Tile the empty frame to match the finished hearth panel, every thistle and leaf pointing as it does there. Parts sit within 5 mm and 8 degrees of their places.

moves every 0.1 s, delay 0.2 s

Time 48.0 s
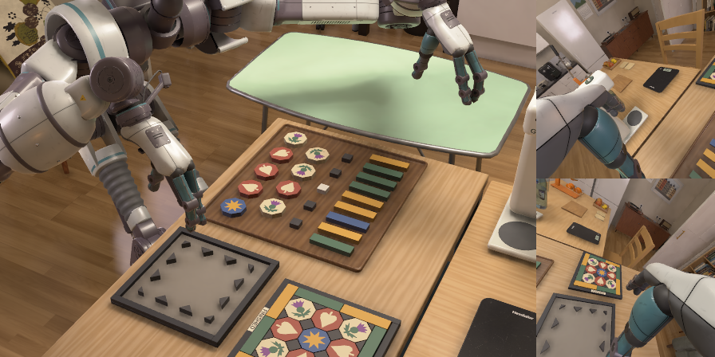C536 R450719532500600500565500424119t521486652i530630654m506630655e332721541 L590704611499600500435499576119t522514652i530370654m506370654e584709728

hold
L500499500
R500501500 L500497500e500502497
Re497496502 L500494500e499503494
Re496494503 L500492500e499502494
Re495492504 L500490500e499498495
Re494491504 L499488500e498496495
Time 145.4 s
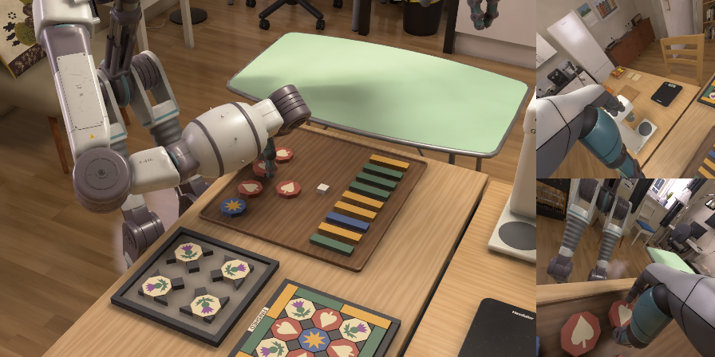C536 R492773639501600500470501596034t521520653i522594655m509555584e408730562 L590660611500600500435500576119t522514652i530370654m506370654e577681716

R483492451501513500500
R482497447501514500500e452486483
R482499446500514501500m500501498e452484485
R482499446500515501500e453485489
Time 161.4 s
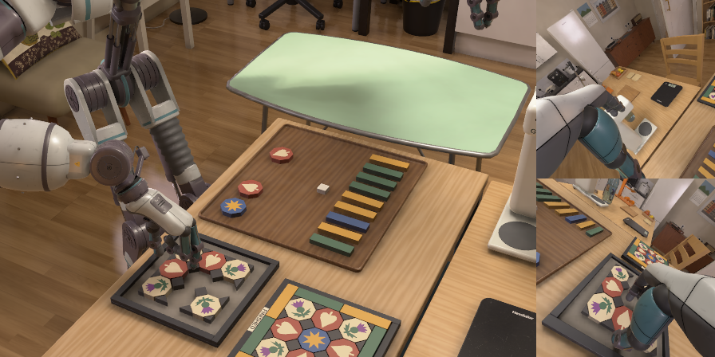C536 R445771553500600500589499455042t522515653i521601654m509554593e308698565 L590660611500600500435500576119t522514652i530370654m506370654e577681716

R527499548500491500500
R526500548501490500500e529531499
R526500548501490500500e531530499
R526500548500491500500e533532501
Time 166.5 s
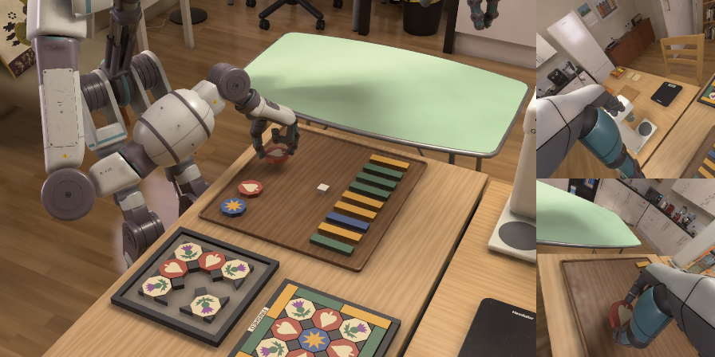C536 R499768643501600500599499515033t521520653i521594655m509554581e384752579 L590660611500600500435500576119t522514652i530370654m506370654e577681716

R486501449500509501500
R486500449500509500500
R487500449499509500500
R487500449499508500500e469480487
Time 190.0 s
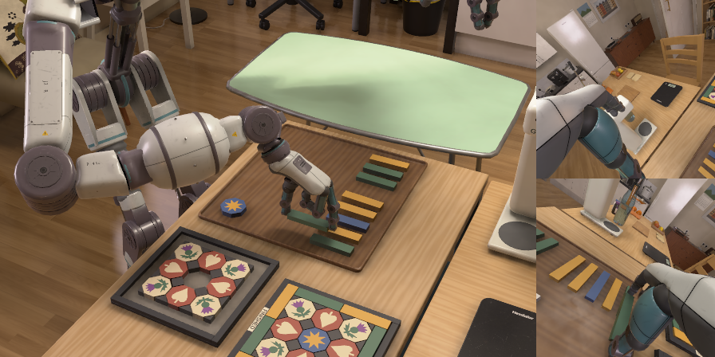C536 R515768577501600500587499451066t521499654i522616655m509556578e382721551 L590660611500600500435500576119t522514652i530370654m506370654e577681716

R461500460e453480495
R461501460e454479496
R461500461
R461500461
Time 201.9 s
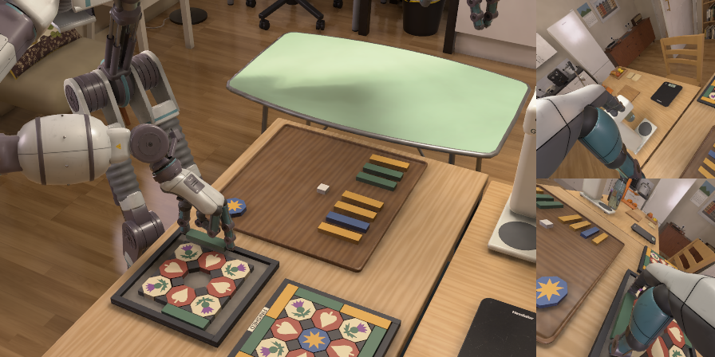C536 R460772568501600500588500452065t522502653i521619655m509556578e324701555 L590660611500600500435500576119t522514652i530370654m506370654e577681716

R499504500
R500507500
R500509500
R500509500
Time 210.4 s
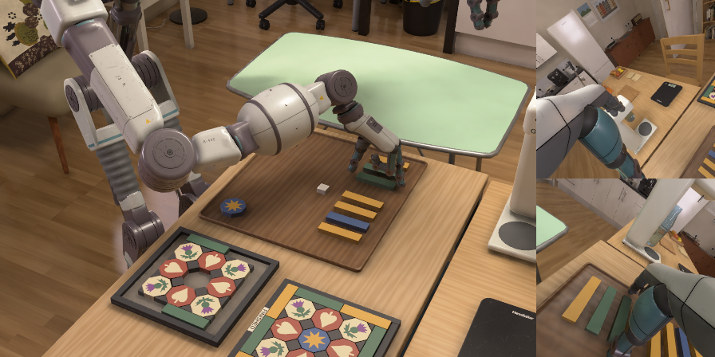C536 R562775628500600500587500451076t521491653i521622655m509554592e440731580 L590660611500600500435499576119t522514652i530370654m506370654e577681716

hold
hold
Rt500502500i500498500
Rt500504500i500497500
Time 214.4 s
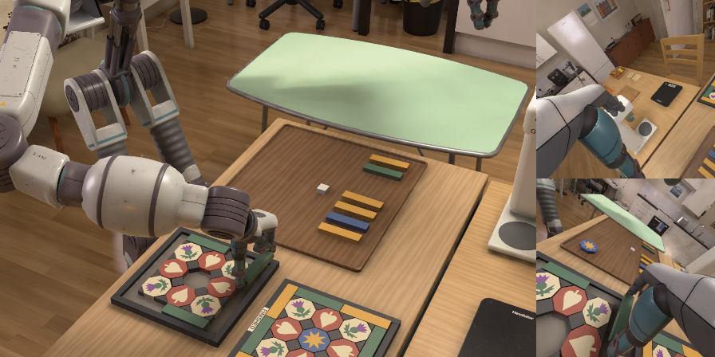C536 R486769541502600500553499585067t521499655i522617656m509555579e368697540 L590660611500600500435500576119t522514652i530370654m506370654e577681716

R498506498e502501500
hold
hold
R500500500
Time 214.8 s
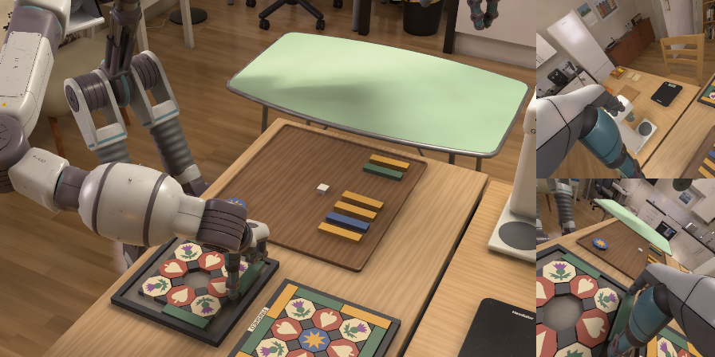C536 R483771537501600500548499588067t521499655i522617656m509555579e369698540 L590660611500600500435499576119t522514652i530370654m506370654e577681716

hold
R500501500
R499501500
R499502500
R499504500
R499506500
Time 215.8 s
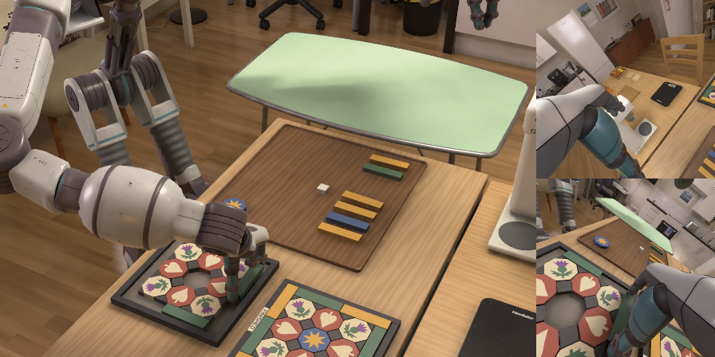C536 R483774537501600500548500588067t521499655i522617656m509555579e369699541 L590660611500600500435499576119t522514652i530370654m506370654e577681716

hold
hold
R500501500t500503500i500497500
Rt501500500i500501500
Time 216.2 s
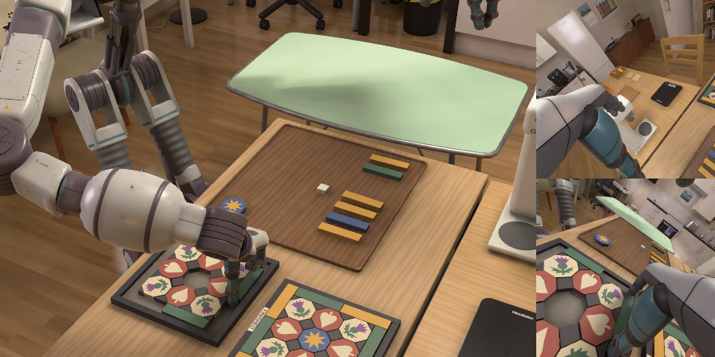C536 R483776537501600500548500588067t521499654i522617656m509555579e369700541 L590660611500600500435500576119t522514652i530370654m506370654e577681716

Rt500499500
R500500500500500500500
Rt500499500i501500500
Rt500499500i500501500
Rt500498500i500502499
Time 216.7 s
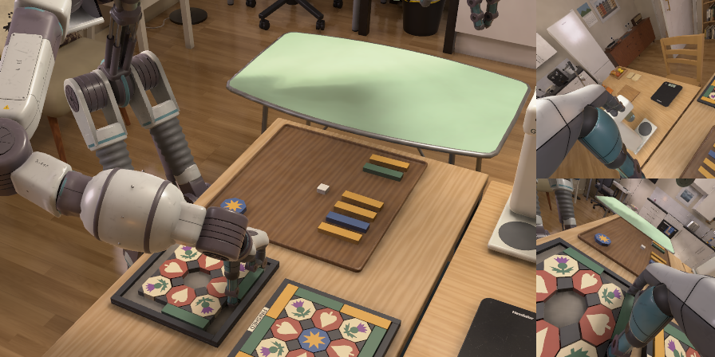C536 R483776537500600500548500588069t521497654i521619656m509555579e369700541 L590660611500600500435499576119t522514652i530370654m506370654e577681716

Ri500503499
Rt500498500i500503499m500499504
Rt500497499i500504499m500499508
Rt500496499i500504499m500498509
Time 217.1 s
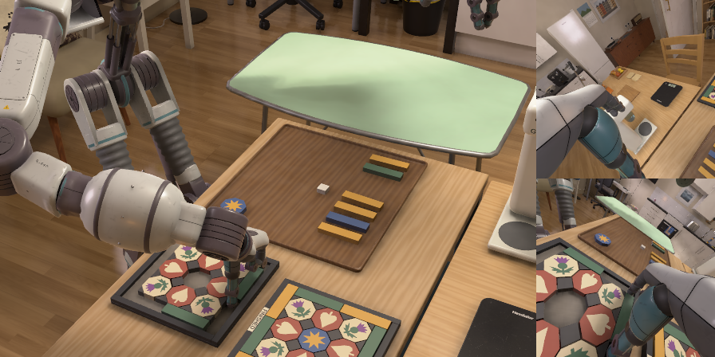C536 R483776537501600500548500588072t521495654i522620655m509555579e369700541 L590660611500600500435499576119t522514652i530370654m506370654e577681716

Rt500497499i500504499m500500508
Rm500501506
hold
Rt500499500i500501500
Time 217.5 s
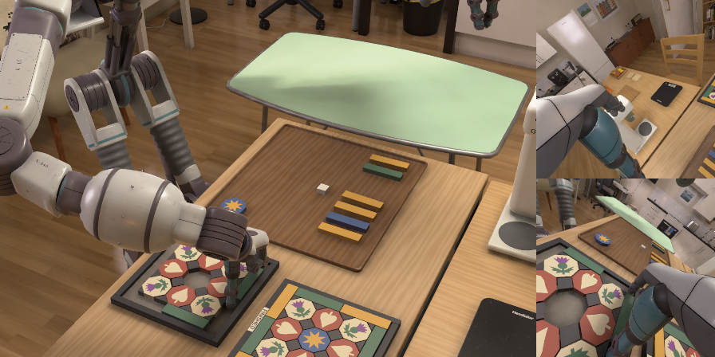C536 R483776537501600500548500588078t521491653i522625654m509554590e369700541 L590660611500600500435499576119t522514652i530370654m506370654e577681716

Rt500499500
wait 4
R500497500t500501500i500499500
R501494501t500505501i500496501m500500499
R504489504500502500500t500502500i500498500m500500501
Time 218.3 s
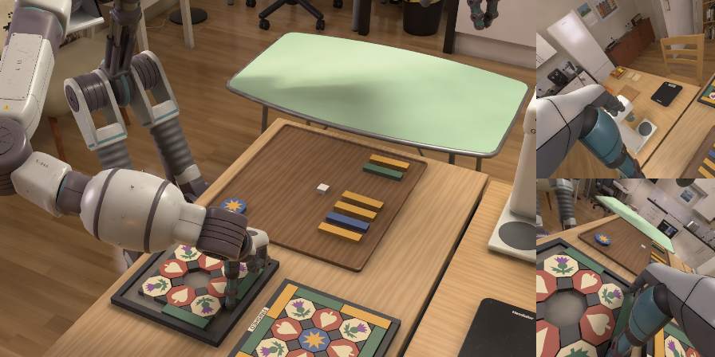C536 R483776537501600500548500588081t521489653i522626654m509555592e369700541 L590660611500600500435499576119t522514652i530370654m506370654e577681716

R508486509500504500500
R518487522500510500500e501495498
R528491535500515500500i500500501e504498499
R535495542500518500500i500501500e507502500
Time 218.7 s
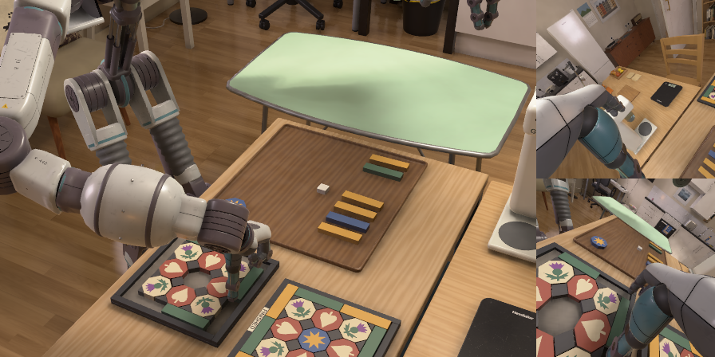C536 R484773538500600500550500587076t521493653i522623654m509555593e369699541 L590660611500600500435499576119t522514652i530370654m506370654e577681716

R537498544500520500500e511504501
R537500545500520499500e514505501
R537499544500519498500e517505501
R536501544500519499500e521506502
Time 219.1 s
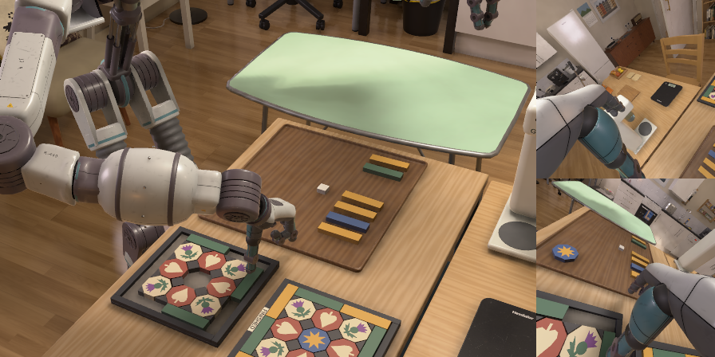C536 R498770555499600500571501571077t521492653i522624654m509555593e372699541 L590660611500600500435499576119t522514652i530370654m506370654e577681716

R537500545500520499500e525507503
R537500545500520499500e528510505
R537500545500519499500e532515508
R537500545500519499500e535519512
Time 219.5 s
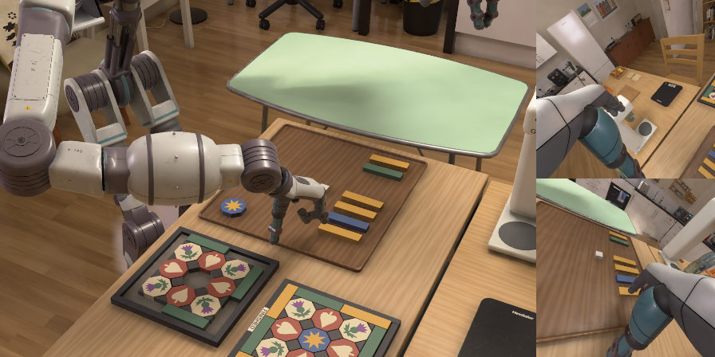C536 R512770571499600500586501551077t521492653i522624654m509555593e382701541 L590660611500600500435499576119t522514652i530370654m506370654e577681716

R536501545500520499500e538523516
R537500545499520499500e541525520
R537501545499519499500e544527524
R538500544499519499500e546526528
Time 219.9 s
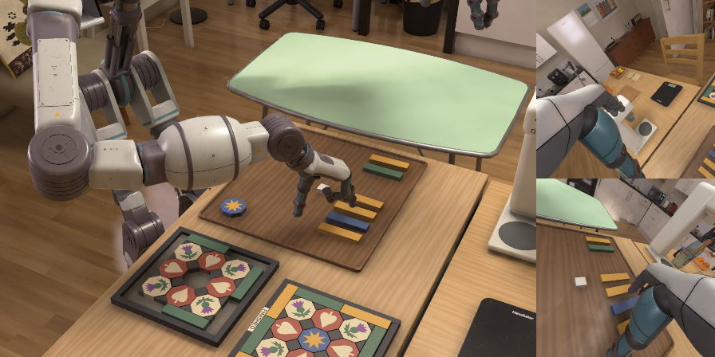C536 R529769592499600501598500521077t521492653i522624654m509555593e397708546 L590660611500600500435499576119t522514652i530370654m506370654e577681716

R537501544499520499500e548525532
R537499545499520499500e550523535
R536501546499520499500e551521539
R537501545499520499500e552518543
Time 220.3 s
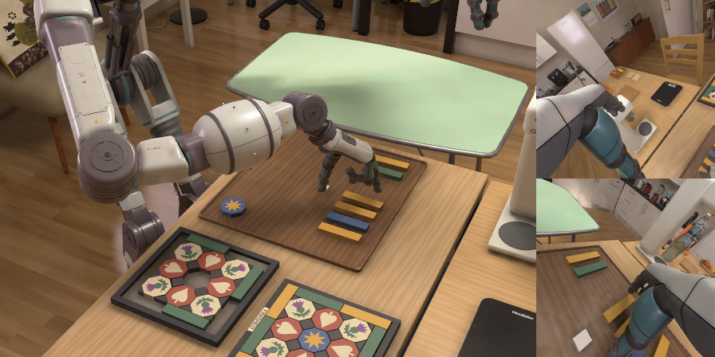C536 R545769611500600501600500492077t521492653i522624654m509555593e417718557 L590660611500600500435499576119t522514652i530370654m506370654e577681716

R536501543499519500500e550514546
R531502538499516500500e544510543
R525503531499513500500e534507537
R514506519499508499500e520506524
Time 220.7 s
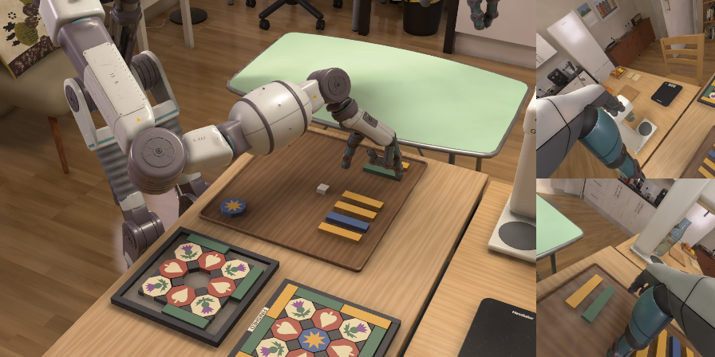C536 R558770627500600501594500467077t521492653i522624654m509555593e438726574 L590660611500600500435499576119t522514652i530370654m506370654e577681716

R506506507499504499500
hold
R500501500
hold
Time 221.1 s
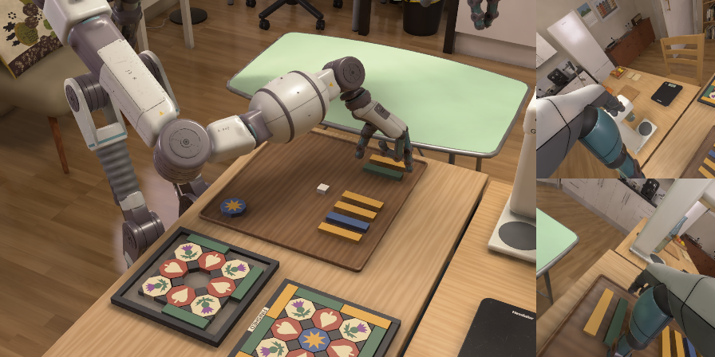C536 R567771638500600501588500452077t521492653i522624654m509555593e448728585 L591660612500600500435499576119t522514652i530370654m506370654e577681716

hold
R500502501500499500500
R500505502
R500509502
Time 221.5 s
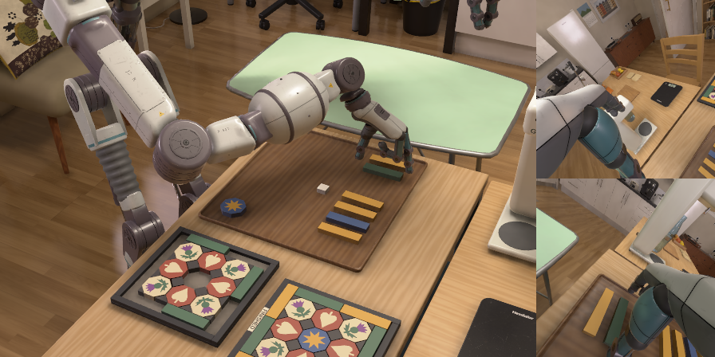C536 R567772638501600500588500452077t521492653i522624654m509555593e448728585 L590660611500600500435500576119t522514652i530370654m506370654e577681716

R500511501
R500511500
R500509500
R500506500
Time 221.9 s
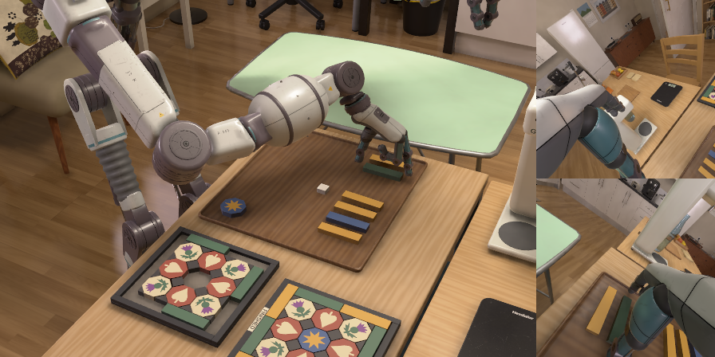C536 R567775638501600500588500453077t521492653i522624654m509555593e447730586 L590660611500600500435499576119t522514652i530370654m506370654e577681716

hold
hold
hold
Rt500505500i500495500
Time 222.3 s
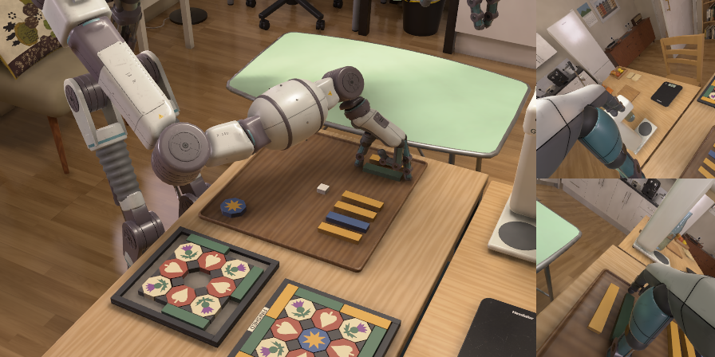C536 R567778638501600500588500453077t521492653i522624654m509555593e446731587 L590660611500600500435500576119t522514652i530370654m506370654e577681716

Rt500506500i500493500
Rt500506500i500494500
Rt500506500i500494500
Rt500502500i500498500
Rt500505501i500494501m500500499
Rt500509501i500491501m500499496
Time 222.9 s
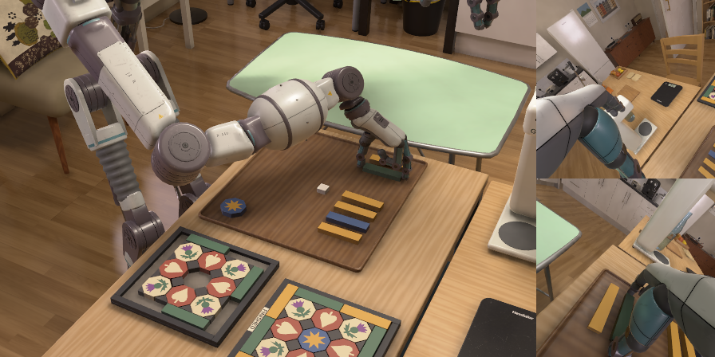C536 R567778638501600500588500453067t521498653i522617654m509555593e446731586 L590660611500600500435499576119t522514652i530370654m506370654e577681716

Rt500511501i500489501
R500498500m500500496
R500495500t500512501i500489501m500500496
R499491499i501489501m500500496
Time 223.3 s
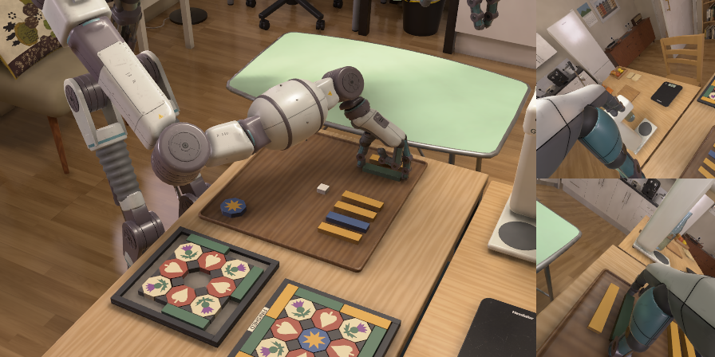C536 R567778638501600500588500453065t521499653i521616654m509554589e446731586 L590660611500600500435499576119t522514652i530370654m506370654e577681716

R497486498500499500500m500500496e501492493
R489482493500496500500
R477482484500492501500m500500496
R465487476500489501500
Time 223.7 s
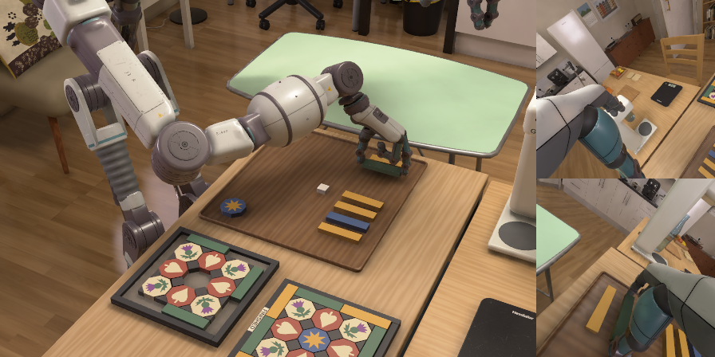C536 R567773638501600500589499454065t521499653i522616654m509554584e447730585 L590660611500600500435500576119t522514652i530370654m506370654e577681716

R459491471500487500500m500500496e457491459
R456496469500486500500e451489458
R455498469501485501500m500501498e448488461
R454500469501485501500e446487465
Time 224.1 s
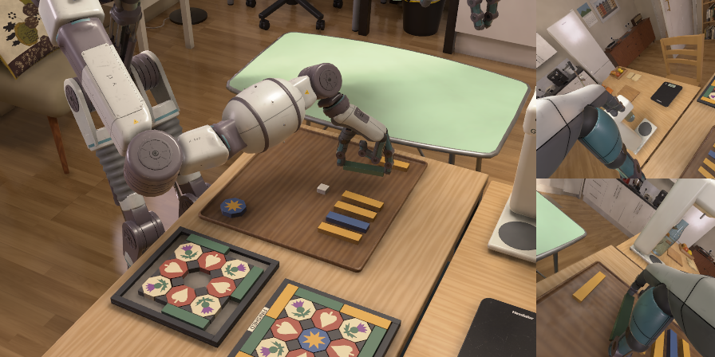C536 R552768628501600499595499469065t521499653i522616654m509554580e434726571 L590660611500600500435500576119t522514652i530370654m506370654e577681716

R454500469501485501500e445485467
R455501469501485501500e445482470
R455500469501486501500e445479473
R455500468500486500500e444476476
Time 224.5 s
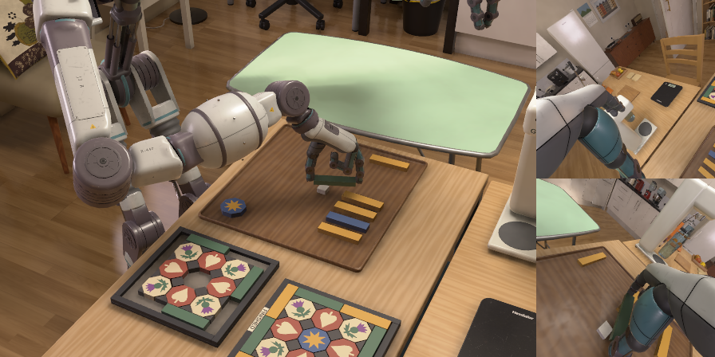C536 R532768615501600500600499491066t521499653i522616654m509555579e411721556 L590660611499600500435500576119t522514652i530370654m506370654e577681716

R454501469500485500500
R454500469501485501500
R455500469501485501500
R455501468501485501500
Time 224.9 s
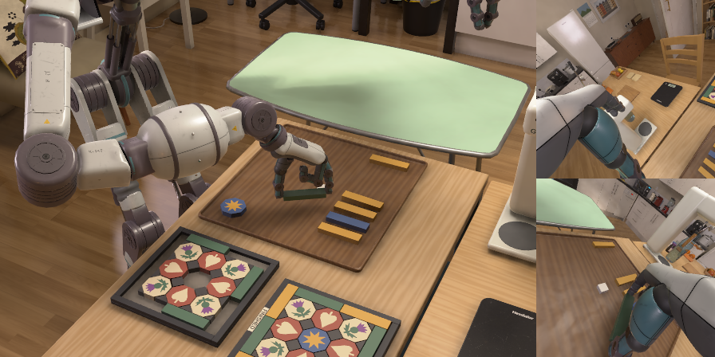C536 R513768602501600499599499512066t521499653i522616654m509555579e387712546 L590660611500600500435500576119t522514652i530370654m506370654e577681716

R455501468501486501500e452469491
R455500468501486501500e454469494
R454500469501485501500e456472498
R454500469501485501500e458476501
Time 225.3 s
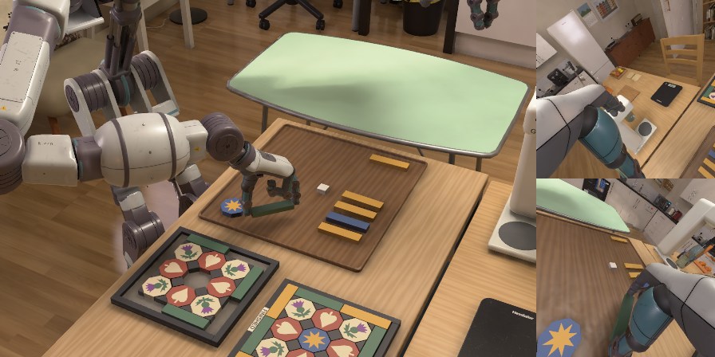C536 R494768589501600499594499533066t521499653i522616654m509555579e365700542 L590660611500600500435500576119t522514652i530370654m506370654e577681716

R455500468500486501500e460480503
R455500468500486501500e462484506
R455501469501485501500e465485507
R455501469501485501500
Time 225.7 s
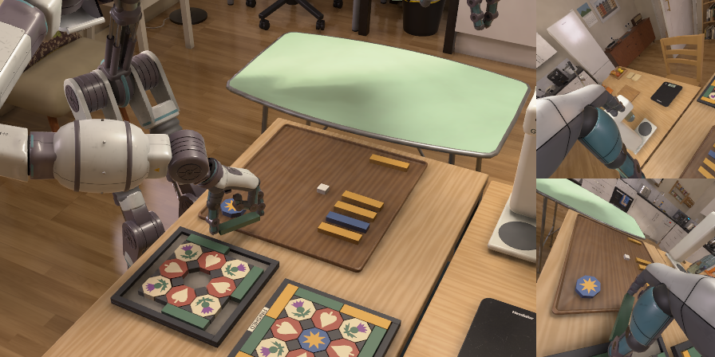C536 R475768576501600499585499552066t521499653i522616654m509555579e347690542 L590660611500600500435499576119t522514652i530370654m506370654e577681716

R454501469500485501500
R454500468500485501500
R454500468500485501500
R455501468500486501500e481489507
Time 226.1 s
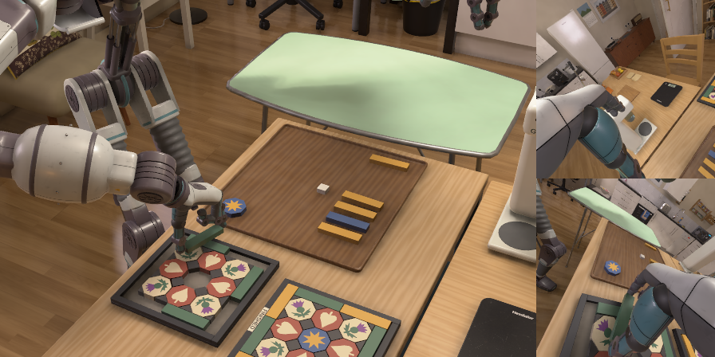C536 R455768563501600499572499570066t521499653i522616654m509555579e332684546 L590660611500600500435500576119t522514652i530370654m506370654e577681716

R455503469500486501500e484489506
R460504472500487501500
R467507478501489501500
R478508485500493502500
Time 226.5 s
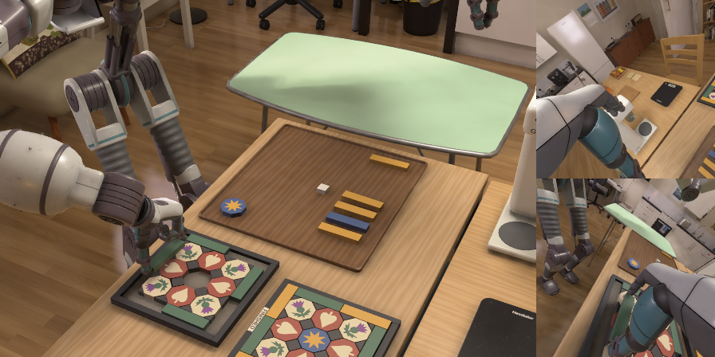C536 R436768550502600500555499583066t521499653i522616654m509555579e322680550 L590660611500600500435500576119t522514652i530370654m506370654e577681716

R490508492
R498505498500499501500
R500503500
hold
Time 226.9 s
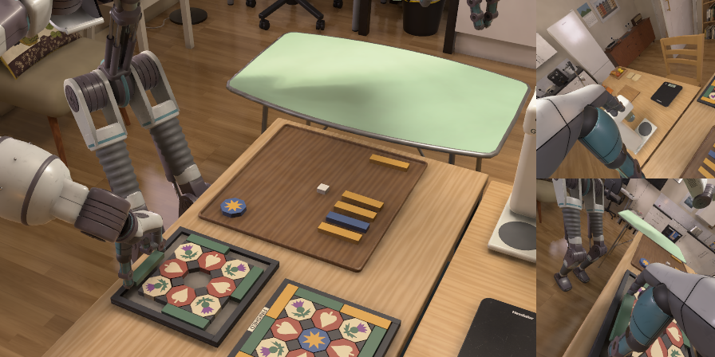C536 R429771545501600500548500588066t521499653i522616654m509555579e320679551 L590660611500600500435500576119t522514652i530370654m506370654e577681716

hold
hold
R499500500
R499501500499501500500
R499503500
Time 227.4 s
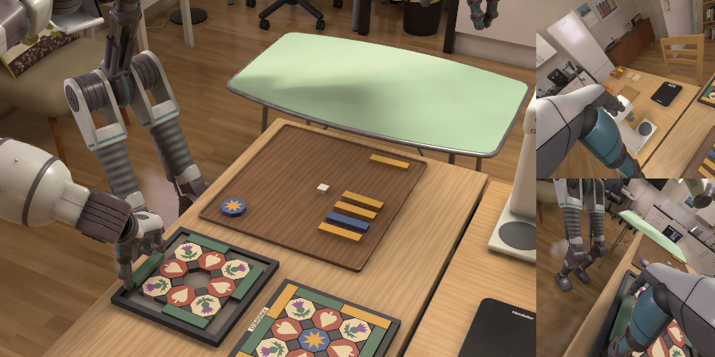C536 R429772545501600500548499588066t521499653i522616654m509555579e320680551 L590660611500600500435499576119t522514652i530370654m506370654e577681716

R500505500t502511501i500489501m500501500
R500507500
R500508500
R500508500
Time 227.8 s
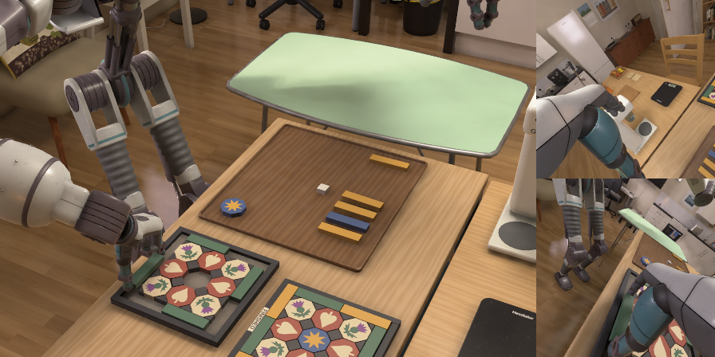C536 R428773545501600499549500587066t522499653i521616654m509556579e320680551 L590660611500600500435500576119t522514652i530370654m506370654e577681716

R500507500
hold
R500501500t500511501
hold
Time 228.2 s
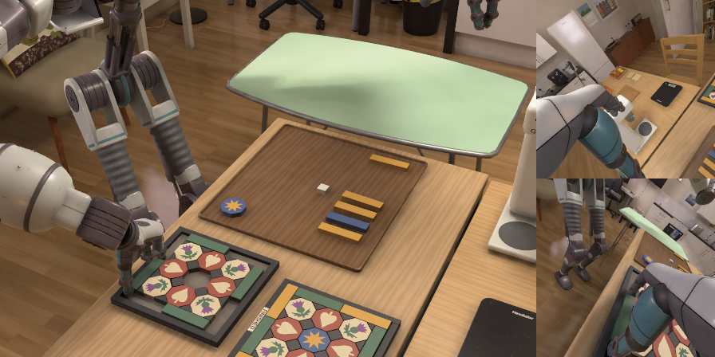C536 R428776545501600499549500587066t522499653i521616654m509556579e321681551 L590660611500600500435499576119t522514652i530370654m506370654e577681716

hold
Rt500506501i501494501
Rt501500500i500499500
Rt500499500i500501500
hold
Rt500499500i500501500
Ri500501500
Rt500496500i500505500m500500501
Rt500493500i500507500m500499506
Ri500507500m500500507
Rt499497500m500500507
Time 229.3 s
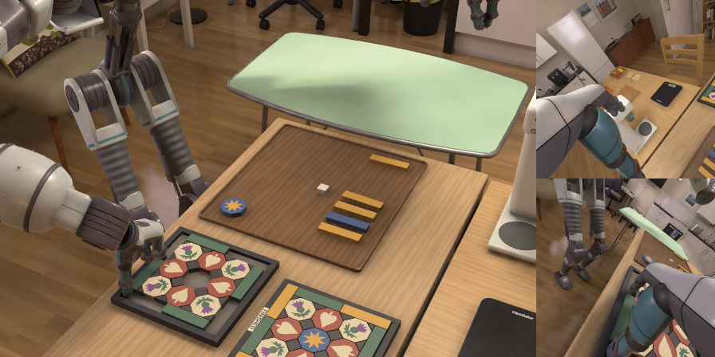C536 R428777545501600499549500587072t522495653i521620654m509556579e321682551 L590660611500600500435499576119t522514652i530370654m506370654e577681716

Rm500500507
Rm500499506
Ri500501500m500499505
Rt499498499
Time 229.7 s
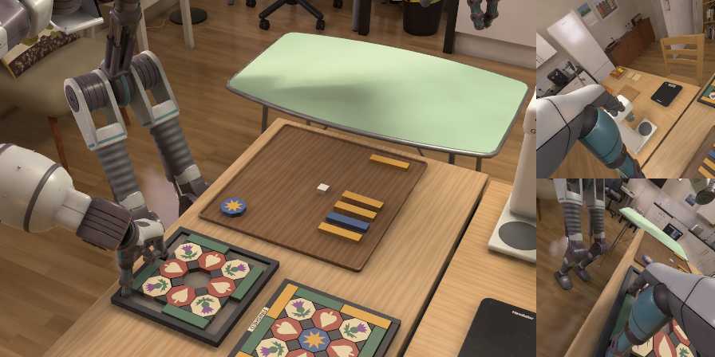C536 R428777545501600500549500587078t522491653i521625654m509555588e321682551 L590660611500600500435499576119t522514652i530370654m506370654e577681716

hold
Rt499497499
hold
hold
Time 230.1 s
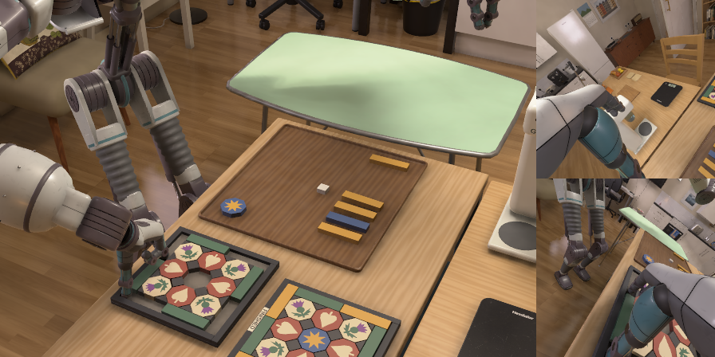C536 R428777545501600499549500587079t521491653i521626654m509554593e321682551 L590660611500600500435500576119t522514652i530370654m506370654e577681716

R499497500t499499500i500498501
R500493500
R504488501500501500500t500499500
R510485503500504500500t501500500i500501500
R524487507500510500500t501502500e507497496
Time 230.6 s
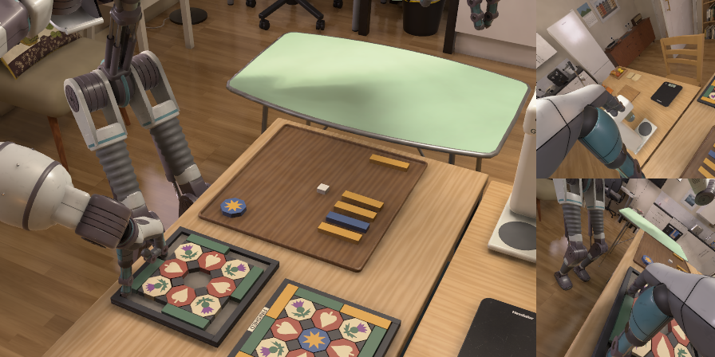C536 R428775545501600499549500587078t521491653i521623655m509554593e320681551 L590660611500600500435499576119t522514652i530370654m506370654e577681716

R538491512500516500500e514501493
R545494515500518500500e517505492
R546498515500519500500e518507492
R546499515500519499500e520507492
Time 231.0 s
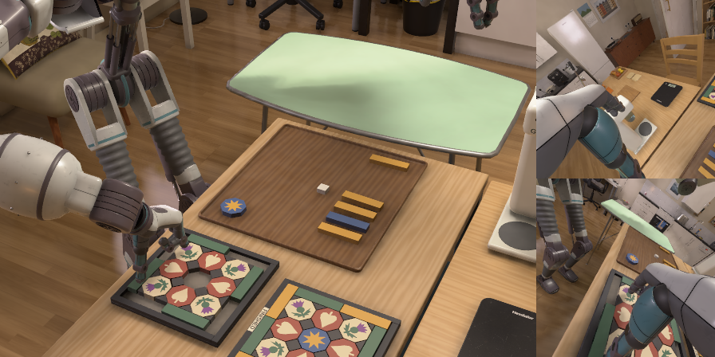C536 R440770549500600499563500577077t522492653i521624655m509554593e323680549 L590660611500600500435500576119t522514652i530370654m506370654e577681716

R546500515500520499500
R546500515500520499500
R546500515500519499500
R546501515500519499500
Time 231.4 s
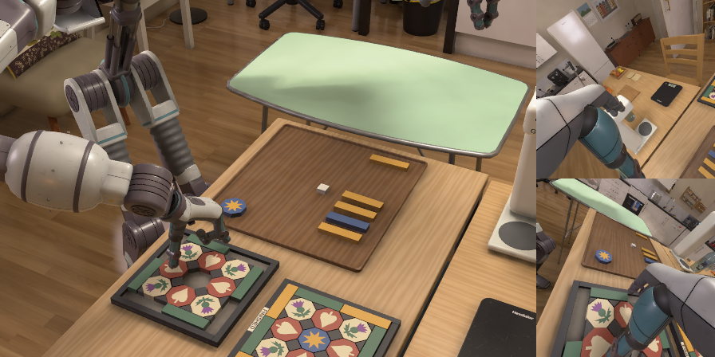C536 R458769554499600500580501559077t522492653i521624654m509554593e332683546 L590660611500600500435499576119t522514652i530370654m506370654e577681716

R546501515499519498500e530508492
R546500515499519498500
R546499515499520499500
R546501516500520499500
